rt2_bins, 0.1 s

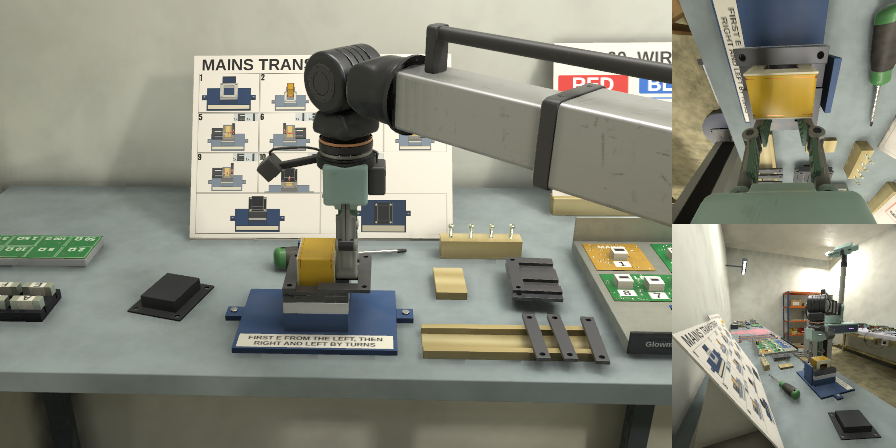R 605 -533 87, 0 0 -100, 0 -100 0, 35. Base. Camera 566 285 505, 6 -91 -41, -100 -6 -2

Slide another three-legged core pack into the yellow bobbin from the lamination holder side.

0 122 128 130 128 128 128 163 128 128 128
